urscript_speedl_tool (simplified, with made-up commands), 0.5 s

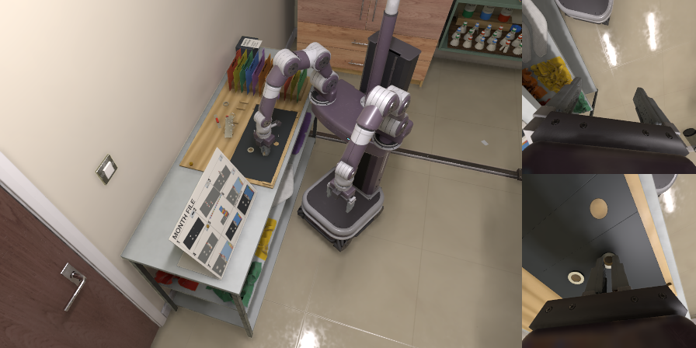R -70 1443 1172, 0 100 0, 78 0 -63, 14. L 242 1368 824, 0 100 0, 67 0 -74, 94. Base. Camera 1482, -5 81 58, 100 6 0

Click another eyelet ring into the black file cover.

right: speedl(in_tool([0.001, 0.000, 0.031, 0.00, 0.00, 0.00]), a=5)
right: rq_move(216)
left: speedl(in_tool([0.000, 0.000, 0.000, 0.00, 0.00, 0.00]), a=5)
left: rq_move(0)
set_base([0.000, 0.000, 0.000])
